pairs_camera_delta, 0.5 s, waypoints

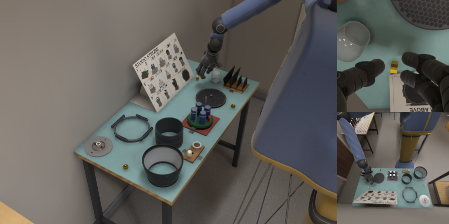R 220 -232 2151, -12 53 84, -79 46 -41, 24, tips 0 -24 176, 15 22 178, -15 23 178. Base. Camera 2070, 0 -76 -65

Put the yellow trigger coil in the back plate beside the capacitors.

position x=-34 y=-18 z=+51 rotation rx=+4.0 ry=+1.4 rz=+3.4 grip=+1 thumb thumb_x=+0 thumb_y=-1 thumb_z=+0 index index_x=+0 index_y=+2 index_z=+0 middle middle_x=+0 middle_y=+0 middle_z=+0 | base forward=+0 left=+1 turn_left=+0.0
